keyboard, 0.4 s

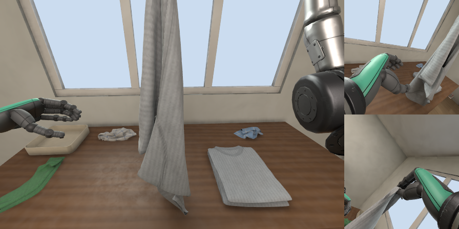R -11 -186 373, -80 55 22, -57 -82 -3, 0, tips 17 38 125, 21 52 126, 5 49 126, -12 47 121, -28 49 109. L -275 192 321, 86 49 11, -3 26 -96, 62, tips 15 -8 124, 21 -86 125, 4 -85 125, -13 -86 122, -27 -88 109. Base. Head -3 25. Camera 1417, 0 46 89, 100 0 0

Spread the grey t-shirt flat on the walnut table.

R> a1 s1
